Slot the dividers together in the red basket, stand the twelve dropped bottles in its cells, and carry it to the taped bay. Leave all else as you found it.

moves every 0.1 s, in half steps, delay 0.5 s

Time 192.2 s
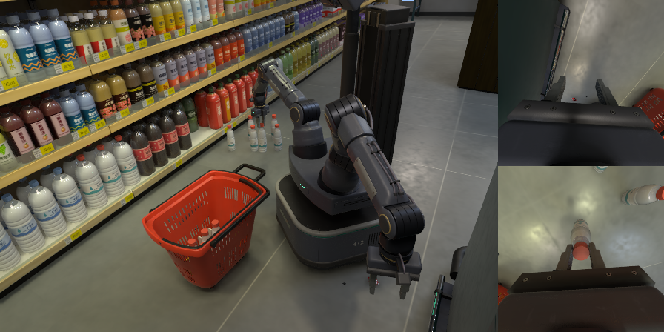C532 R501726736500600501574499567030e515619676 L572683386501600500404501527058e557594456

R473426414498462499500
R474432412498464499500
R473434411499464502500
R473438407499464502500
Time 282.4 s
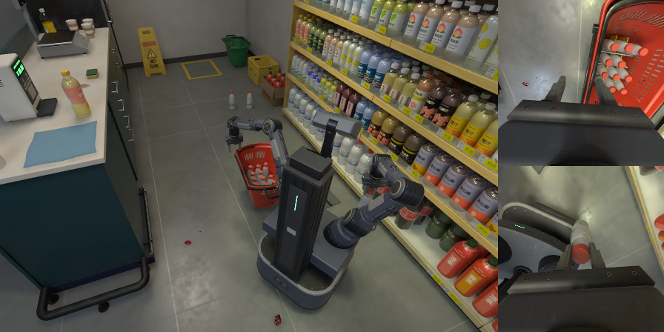C541 R661775500500600500598500480030e650693427 L476800628499600500595500531059e534719580

B499499515
B498499516
B499499517
B499499518
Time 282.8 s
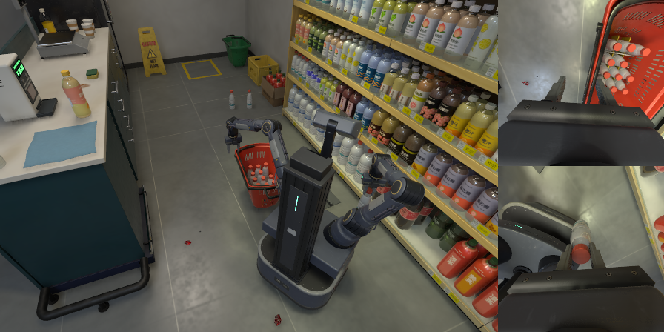C541 R661775501500600500598500482030e650693427 L474800626499600500594501533059e532719578

B499499518
B498499517
B498499516
B499499515
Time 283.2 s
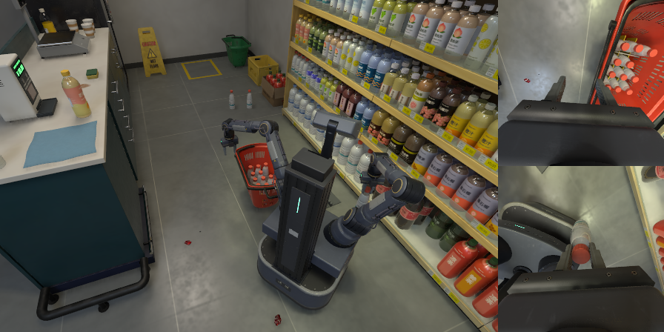C541 R659775504500600500599500486030e652693430 L467800620499600500593501537059e528719576

B499499514
B499499512
B499500510
B500500508
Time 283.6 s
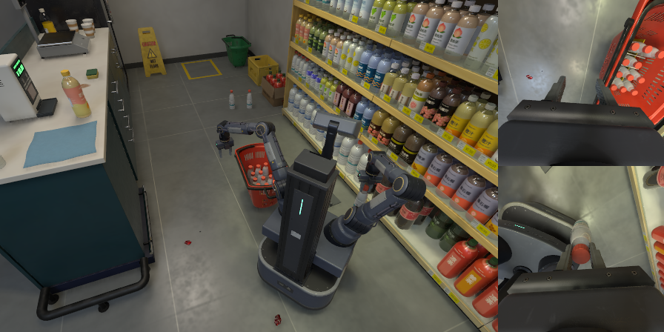C541 R658775507500600500600500491030e654693432 L460800614499600500591501542059e522719572

B500500505
hold
B500500502
B500500504
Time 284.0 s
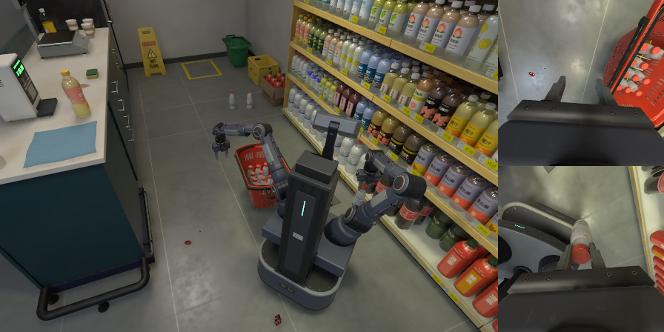C541 R656775509500600500600500495030e656693435 L454800608499600500589500545059e518719569

B499499508
B499499511
B499499513
B499499515
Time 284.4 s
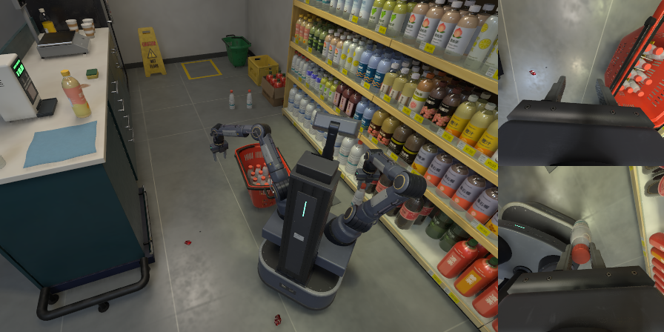C541 R655775510500600500600500497030e656693436 L452800606499600500588500547059e517719568

B498499516
B498499517
B499499517
B499499516
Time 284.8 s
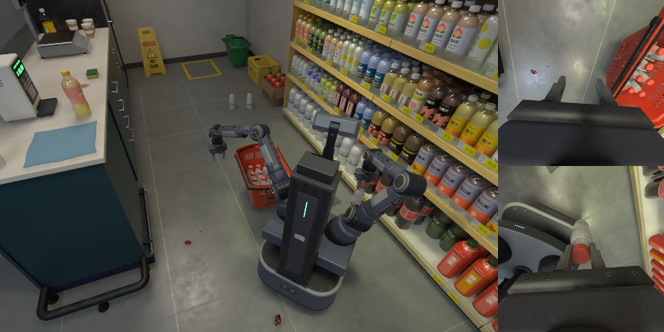C541 R655775511500600500600500499030e657693437 L449800603499600500588501548059e515719566

B499499514
B499500511
B500500508
B500500504
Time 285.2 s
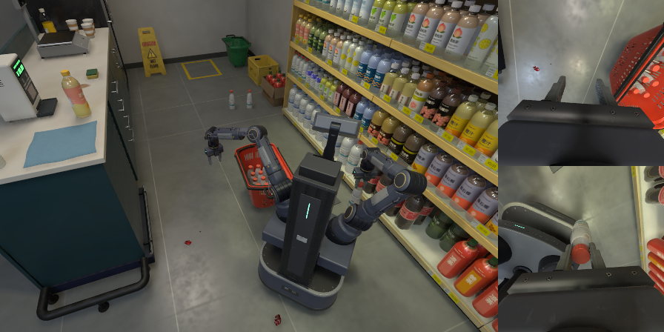C541 R653775513500600500600500502030e658693439 L444800597499600500586501552059e511719562

B500500504
B501501509
B502502519
B504503531
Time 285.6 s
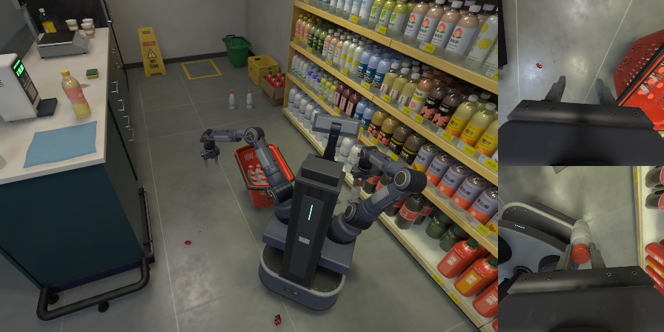C541 R651775516500600500600500507030e660693442 L439800590499600500583500556059e507719559

B505505542
B507506552
B508507560
B508507567
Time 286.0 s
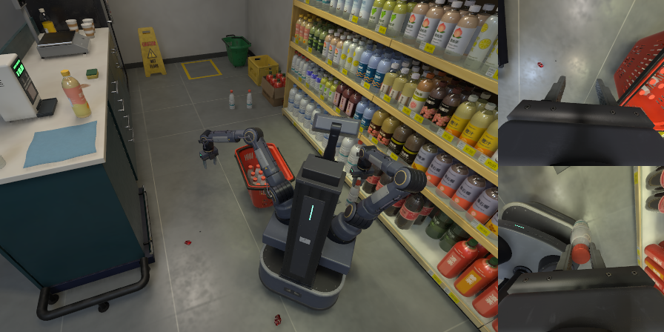C541 R650775517500600500600500509030e660693444 L437800587499600500582500557059e506719557

B509508573
B510509580
B510510584
B510510583
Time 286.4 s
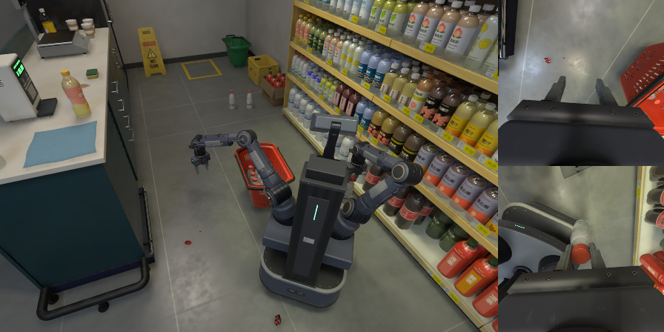C541 R643775527500600500598500520030e662693455 L423800573499600500575501566059e495719551

B510509584
B510509582
B509509577
B509509574
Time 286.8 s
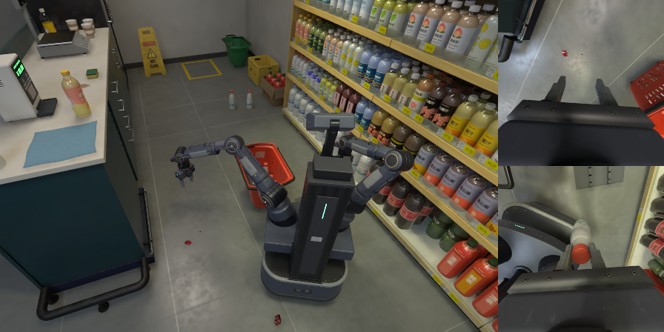C541 R628775543500600500592500540030e661693476 L404800542499600500560501580059e479719535

B508507567
B508506560
B507505551
B505505541
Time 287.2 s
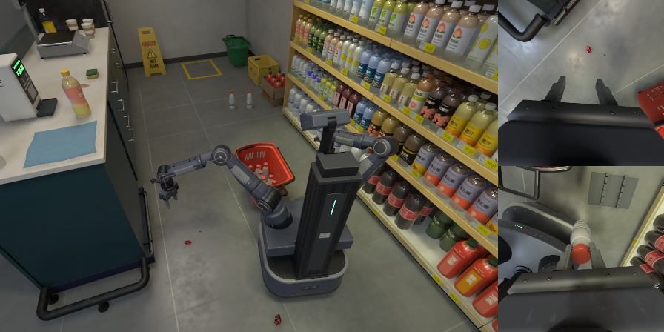C541 R610775556500600500581500558030e655693500 L391800507500600500542501591059e464719514

B503504530
B502502518
hold
hold
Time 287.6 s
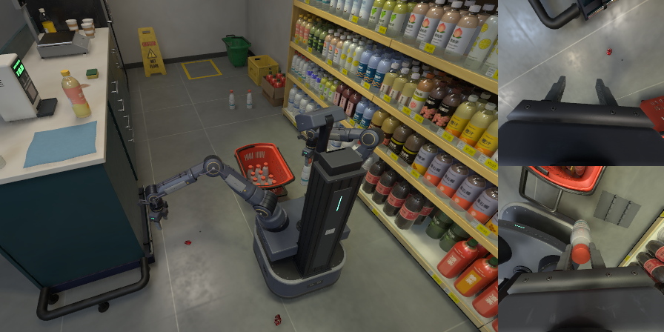C541 R590775564500600500568500574030e646693518 L385800472500600500522500597059e456719494

hold
hold
R488498524500502500500
R474498552
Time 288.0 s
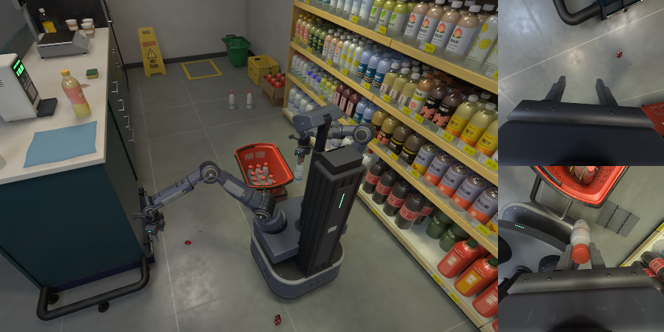C541 R579775566500600500559500581030e641693525 L385800452500600500511500599059e453719484

R461498580500504500500
R453498594500506502500
R447498604500506502500
R447498606502506500500
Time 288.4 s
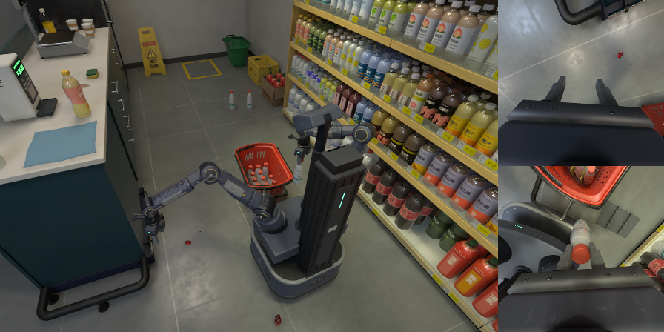C541 R579775567500600500559500581030e641693525 L385800452500600500511500599059e453719484

R449498602502506500500
R449498602502506502500
R449498600500506502500
R447500602500506500500
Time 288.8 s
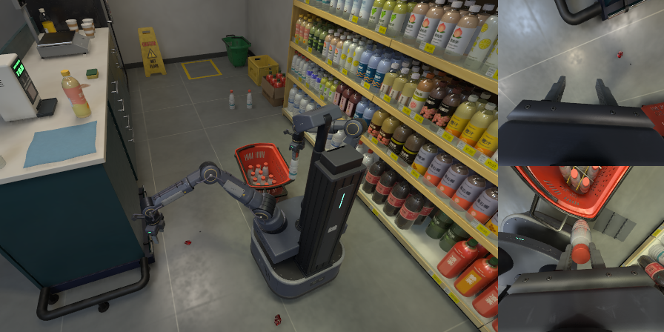C541 R571775581500600499561500579030e632692539 L385800452500600500511501599059e453719484

R447502602502506500500
R447502604502506502500
R449502602502506502500
R451504596502506502500
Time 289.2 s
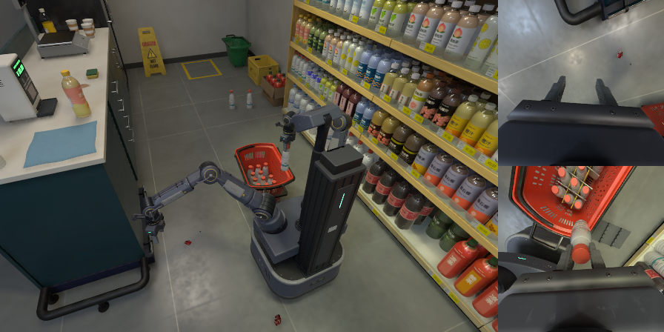C541 R560775603500600500564500576030e619696556 L385800452500600499511501599059e453719484

R457504582502504500500
R470502560502504500500
R484498532
R496498512
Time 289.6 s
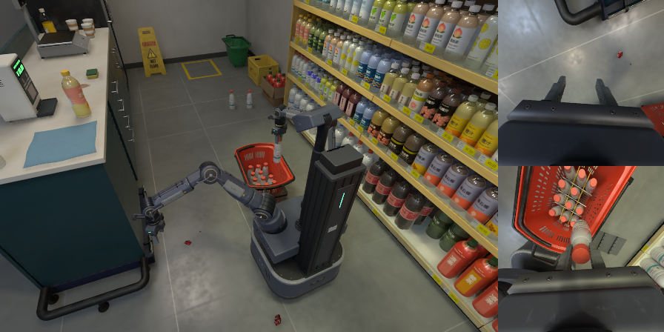C541 R549776624500600499568500574030e605705571 L385800452500600499511501599059e453719484

hold
hold
R502522500
R500550500
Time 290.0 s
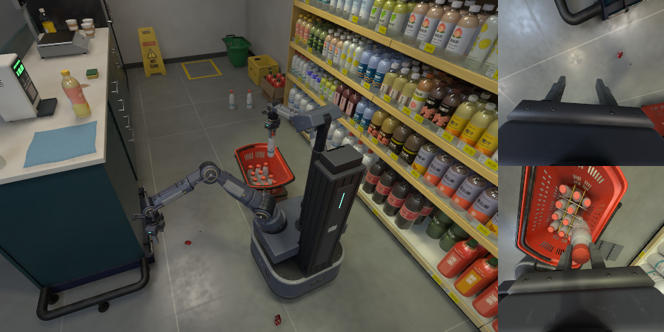C541 R540777641501600500570500571030e591719582 L385800452500600499511501599059e453719484

R500580500
R500598500
R502608500
R502608500
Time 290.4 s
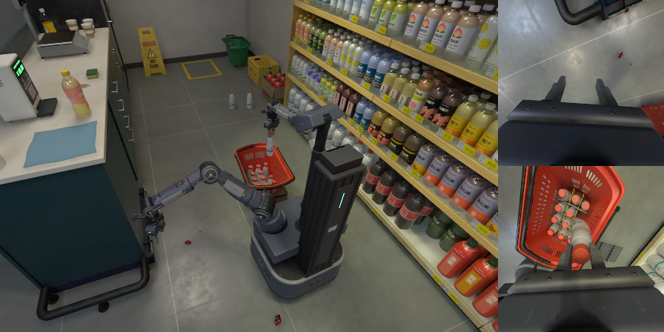C541 R539778643500600500571500571030e589720582 L385800452500600500511501599059e453719484

R502608500
R502606500
R502608500
R500604498e492554526
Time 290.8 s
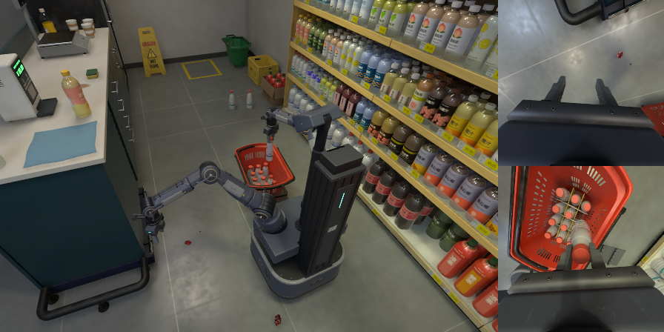C541 R539793643500600500571500571030e590723585 L385800452500600500511501599059e453719484

R502602498
R502592498
R502576500
R500562500
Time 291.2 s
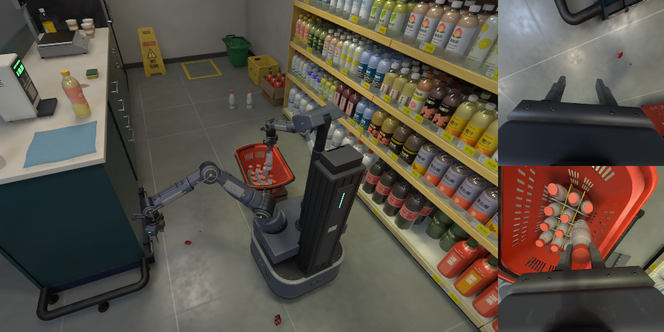C541 R539816643500600500571500571030e589730589 L385800452500600500511501599059e453719484

R500570500
R502586500
R502592500
R500578500
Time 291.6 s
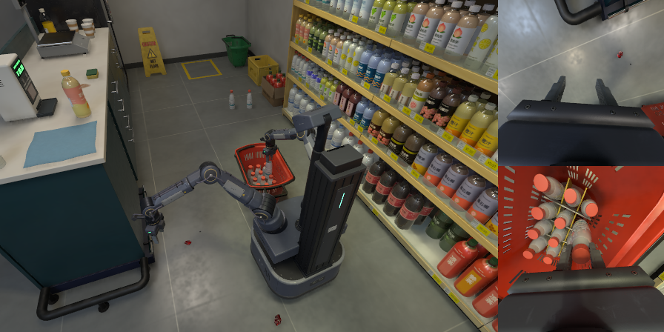C541 R539838643500600500571500571030e587741594 L385800452500600499511501599059e453719484

R500554498
R500530500500500502512
R500510500
R500502500
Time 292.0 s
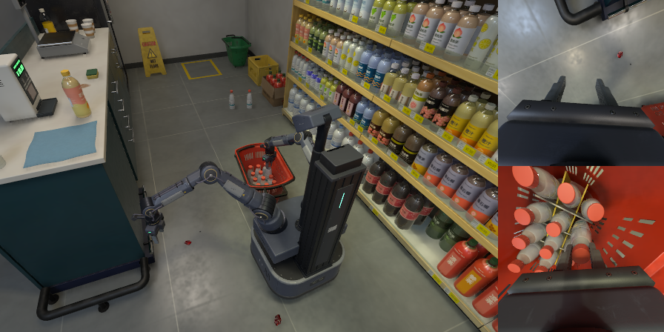C541 R539854643500600500571500571030e584751596 L385800452500600500511501599059e453719484

hold
hold
R502500500500500500500
hold
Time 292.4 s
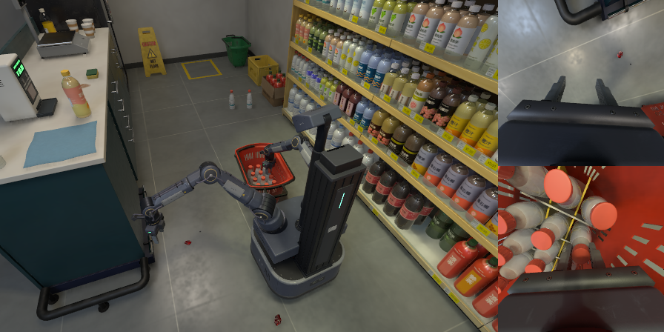C541 R539867643500600500571500571030e582761597 L385800452500600500511501599059e453719484

hold
R500498498
hold
hold
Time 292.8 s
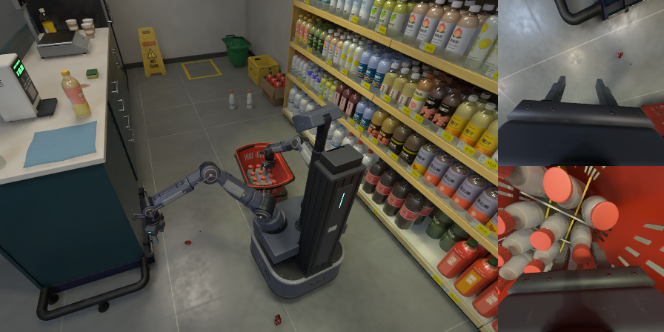C541 R539867643500600500571500571042e582761597 L385800452500600500511501599059e453719484

hold
hold
R500498500
hold
hold
R500498500
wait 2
R500470500 L516502526504504498512
R500438500500500502528 L530506554510508496500
R498408500500502508500 L545510580514514496500
R496392494500502514500 L555514596516516494500
R492382490498504520500 L559514604518518492500
R492384484496506526500 L559514602518518492500
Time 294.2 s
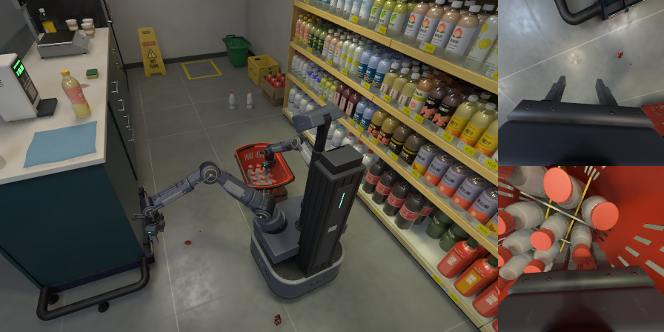C541 R539867643500600500571500571042e582761597 L385800452500600500511501599059e453719484

R494386480494508530500 L559516604518518492500
R498390478494512534500 L559514606518516492500
R508400476492514536500 L559514606518516492500
R522414480490516536500 L559514604518518492500e516488516
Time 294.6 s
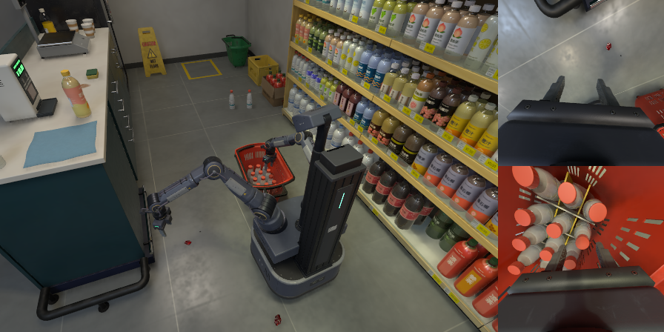C541 R539850643495600500571503570065e587748596 L394802467503600508520491598070e459713487

R536432486488516536500e600478485 L561514603518518492500e512492520
R546450494488518534500e600492487 L559514602518516492500
R558464500488520534500 L561514603518516492500
R564476505488520532500 L559514604518518492500
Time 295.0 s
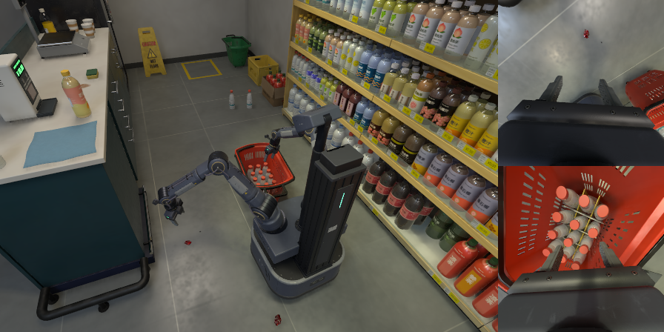C541 R537827639474597498573520566070e601731592 L406806488511597519531478593071e465708489

R572492509486522530500 L559514602518518492500
R576506511486524530500 L561514603518518492500
R576518513486524530500 L559512602518516494500
R574530513486524530500 L559514602518516494500
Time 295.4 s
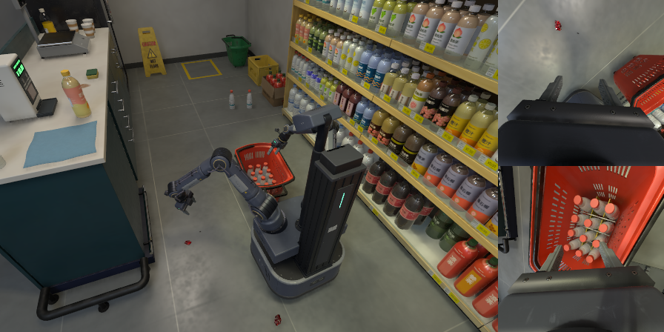C541 R543812636451587497572543554070e621725589 L418809510519594530540465585071e468706492

R570544509486526528500 L561514603520518492500
R562554505488526526500 L561514603520518492500
R548554500492520520500 L559512604518516492500
R532546496494514512500 L559512602518516492500
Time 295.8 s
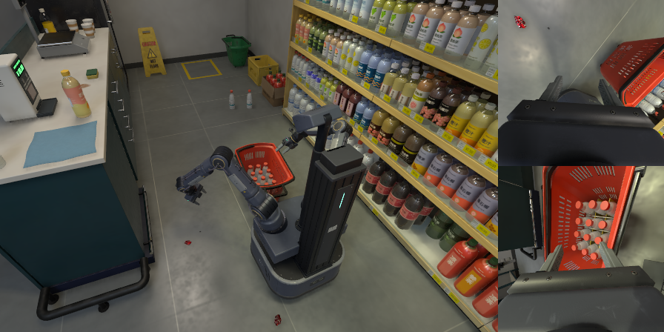C541 R558810638432574499568563538070e640728585 L430813531529588538548452574071e468707496

R516526496 L559514602518518492500e492534550
R504508498500502502500 L557514598518518494500
L559514602518518492500
R500498500 L557512600518516492500
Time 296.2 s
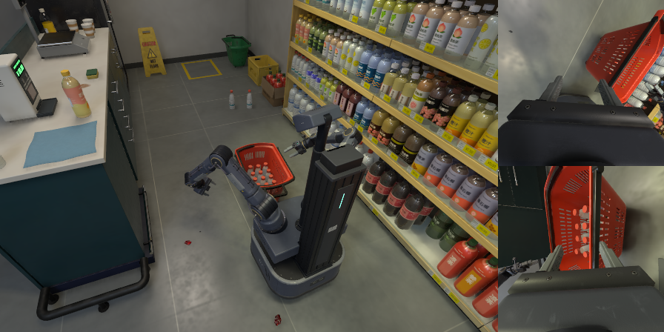C541 R572818640420559506559578520070e657740583 L443816553539581544553441561071e466710502

L557512598518516492500
L561512601520516492500
L559514600520516492500
L557512596518516494500
